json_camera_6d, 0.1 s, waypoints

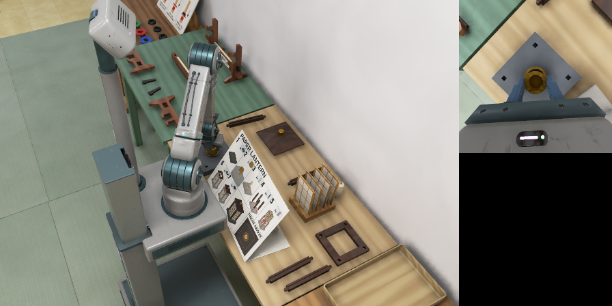R -77 -28 1939, 6 34 94, 98 18 -12, 44. Base. Camera 1498, 2 -67 -74
{"arm": {"position": [-0.077, -0.028, 1.939], "rotation": [0.206, -0.926, 0.317, 0.977, 0.176, -0.123], "gripper": 0.044}, "base": [0.000, 0.000, 0.000]}

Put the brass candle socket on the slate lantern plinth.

{"arm": {"position": [-0.077, -0.028, 1.939], "rotation": [0.204, -0.925, 0.320, 0.977, 0.174, -0.122], "gripper": 0.034}, "base": [0.000, 0.000, 0.000]}
